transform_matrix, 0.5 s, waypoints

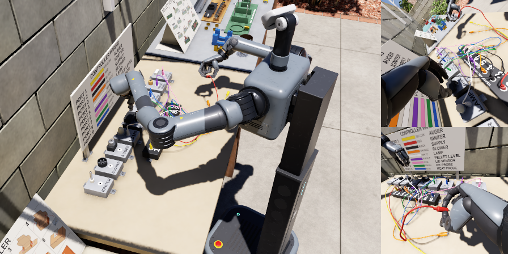R 483 -252 147, -24 65 -72, 95 32 -2, 0, tips 16 34 107, 25 56 109, 6 45 63, -14 43 57. L 613 183 202, 13 -2 -99, -25 97 -5, 25, tips 16 -26 124, 25 -68 124, 6 -67 125, -13 -40 67. Base. Camera -343 1288 1361, 38 -64 -66, -85 -53 3
right matrix: -0.216 0.946 -0.243 0.483 0.683 0.324 0.654 -0.252 0.697 -0.025 -0.716 0.147; gripper: 0.000; thumb: 0.016 0.034 0.107; index: 0.025 0.056 0.109; middle: 0.006 0.045 0.063; ring: -0.014 0.043 0.057
left matrix: -0.960 -0.250 0.125 0.613 -0.254 0.967 -0.016 0.183 -0.117 -0.047 -0.992 0.202; gripper: 0.025; thumb: 0.016 -0.026 0.124; index: 0.025 -0.068 0.124; middle: 0.006 -0.067 0.125; ring: -0.013 -0.040 0.067
base: 0.000 0.000 0.000

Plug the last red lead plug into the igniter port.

right matrix: -0.220 0.852 -0.476 0.521 0.174 0.514 0.840 -0.082 0.960 0.102 -0.261 0.197; thumb: 0.019 0.043 0.103; index: 0.024 0.046 0.103; middle: 0.006 0.045 0.064; ring: -0.013 0.043 0.058
left matrix: -0.815 -0.449 0.367 0.569 -0.405 0.894 0.193 0.081 -0.414 0.009 -0.910 0.285; index: 0.025 -0.067 0.124; middle: 0.006 -0.068 0.124
